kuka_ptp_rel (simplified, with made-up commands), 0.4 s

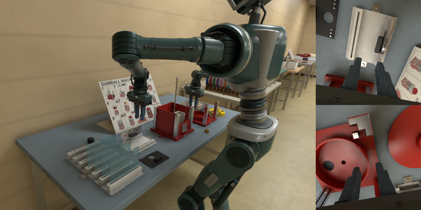R joints 64 59 -95 106 -112 68 -38, 395 -280 806, 1 0 -100, 100 0 1, 28. L joints 92 53 -118 111 81 -64 -30, 401 237 866, 0 -1 -100, 100 -1 0, 26. Torso joints 435. Base. Camera -232 909 1255, 58 -74 -33, -77 -63 6

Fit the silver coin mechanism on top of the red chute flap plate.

L: PTP_REL {A1 -3.56, A2 0.32, A3 0.70, A4 -12.08, A5 3.35, A6 3.03, A7 -12.52}
